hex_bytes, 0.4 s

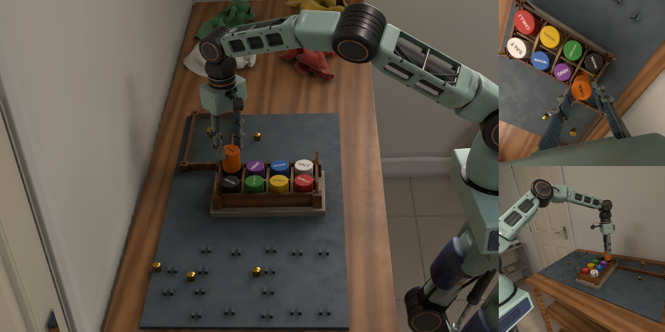R -124 1117 1560, 0 100 0, -75 1 -66, 44. Base. Camera 1261, -4 60 80, 100 7 0

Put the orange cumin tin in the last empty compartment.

80B80F9A3800800800BEF800800800
